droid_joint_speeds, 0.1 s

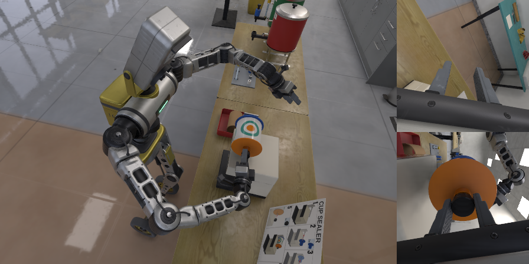R joints 72 33 -92 77 -1 54 145, 473 22 320, -14 99 0, -28 -4 96, 36. L joints 89 58 -74 99 -128 73 101, 604 322 423, 76 14 -64, 59 -57 57, 40. Torso joints 463. Base. Camera 449 -582 1134, -19 61 -77, 93 36 5

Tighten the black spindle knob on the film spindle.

[0.15, 0.00, -0.23, 0.02, 0.23, -0.01, 0.86, 0.78, 0.00, 0.00, 0.00, 0.00, 0.00, 0.00, 0.00, 0.64, 0.000, 0.000, 0.000, 0.00]
